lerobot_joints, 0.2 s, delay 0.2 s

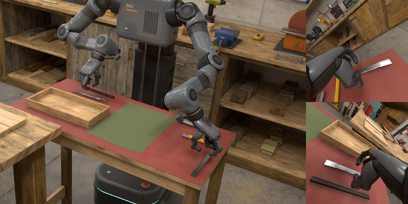R joints 6 49 -60 140 -10 -95 86, 373 -128 41, 0 1 -100, 96 -27 0, 15, tips 18 24 107, 26 69 109, 6 44 75, -13 40 67. L joints 37 44 -31 65 20 -97 107, 618 500 42, 1 0 -100, 11 -99 0, 16, tips 18 -24 107, 26 -69 109, 6 -44 75, -13 -40 67. Torso joints 686. Base. Camera 1792 703 803, -84 -30 -44, -38 92 10
{"right_j1.pos": 5.7, "right_j2.pos": 48.7, "right_j3.pos": -60.3, "right_j4.pos": 140.5, "right_j5.pos": -10.1, "right_j6.pos": -95.1, "right_j7.pos": 85.7, "right_grip.pos": 16, "right_thumb_x.pos": 17.7, "right_thumb_y.pos": 24.5, "right_thumb_z.pos": 107.5, "right_index_x.pos": 26.0, "right_index_y.pos": 68.9, "right_index_z.pos": 108.6, "right_middle_x.pos": 5.6, "right_middle_y.pos": 43.8, "right_middle_z.pos": 75.1, "right_ring_x.pos": -13.1, "right_ring_y.pos": 40.1, "right_ring_z.pos": 66.9, "left_j1.pos": 36.7, "left_j2.pos": 44.3, "left_j3.pos": -30.7, "left_j4.pos": 65.1, "left_j5.pos": 19.8, "left_j6.pos": -97.1, "left_j7.pos": 107.4, "left_grip.pos": 17, "left_thumb_x.pos": 17.5, "left_thumb_y.pos": -23.8, "left_thumb_z.pos": 107.4, "left_index_x.pos": 25.9, "left_index_y.pos": -68.5, "left_index_z.pos": 108.7, "left_middle_x.pos": 5.6, "left_middle_y.pos": -43.8, "left_middle_z.pos": 75.0, "left_ring_x.pos": -13.1, "left_ring_y.pos": -40.4, "left_ring_z.pos": 66.9, "t1.pos": 686.5, "forward.pos": 0.0, "left.pos": 0.0, "turn_left.pos": 0.0}

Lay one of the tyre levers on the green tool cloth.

{"right_j1.pos": 5.5, "right_j2.pos": 48.6, "right_j3.pos": -60.3, "right_j4.pos": 139.0, "right_j5.pos": -10.3, "right_j6.pos": -93.7, "right_j7.pos": 85.9, "right_grip.pos": 16, "right_thumb_x.pos": 17.6, "right_thumb_y.pos": 24.4, "right_thumb_z.pos": 107.5, "right_index_x.pos": 25.9, "right_index_y.pos": 69.0, "right_index_z.pos": 108.7, "right_middle_x.pos": 5.6, "right_middle_y.pos": 44.4, "right_middle_z.pos": 74.7, "right_ring_x.pos": -13.1, "right_ring_y.pos": 40.1, "right_ring_z.pos": 67.2, "left_j1.pos": 37.0, "left_j2.pos": 43.7, "left_j3.pos": -31.2, "left_j4.pos": 63.6, "left_j5.pos": 19.5, "left_j6.pos": -96.0, "left_j7.pos": 107.6, "left_grip.pos": 17, "left_thumb_x.pos": 17.3, "left_thumb_y.pos": -23.3, "left_thumb_z.pos": 107.6, "left_index_x.pos": 25.8, "left_index_y.pos": -68.3, "left_index_z.pos": 108.4, "left_middle_x.pos": 5.6, "left_middle_y.pos": -43.8, "left_middle_z.pos": 74.5, "left_ring_x.pos": -13.1, "left_ring_y.pos": -40.4, "left_ring_z.pos": 67.2, "t1.pos": 686.3, "forward.pos": 0.0, "left.pos": 0.0, "turn_left.pos": 0.0}
